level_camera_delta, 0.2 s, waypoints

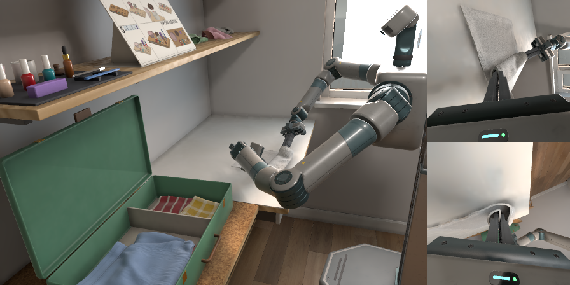R 317 705 1555, -46 53 -72, 59 -42 -69, 4. L 192 692 1381, 45 58 67, 43 -80 41, 4. Base. Camera 738, -2 38 93, 100 7 0

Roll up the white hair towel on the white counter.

R500500500500500499514 L500500500500500500498 B500500500
